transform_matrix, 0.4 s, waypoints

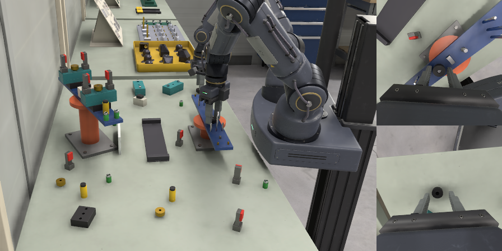R 385 -380 889, 0 0 -100, -26 96 0, 49. L 314 72 950, -1 0 -100, -52 -85 0, 39. Base. Camera 305 1297 1536, 7 -89 -45, -99 -10 4
right matrix: -0.965 -0.263 -0.003 0.385 -0.263 0.965 0.002 -0.380 0.003 0.003 -1.000 0.889; gripper: 0.049
left matrix: 0.852 -0.523 -0.006 0.314 -0.523 -0.853 0.000 0.072 -0.005 0.003 -1.000 0.950; gripper: 0.039
base: 0.000 0.000 0.000

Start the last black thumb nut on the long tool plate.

right matrix: -0.967 -0.256 0.001 0.386 -0.256 0.967 -0.002 -0.385 -0.001 -0.003 -1.000 0.865; gripper: 0.009
left matrix: 0.963 -0.270 -0.001 0.344 -0.270 -0.963 0.005 0.081 -0.002 -0.004 -1.000 0.998
base: 0.001 -0.001 -0.001
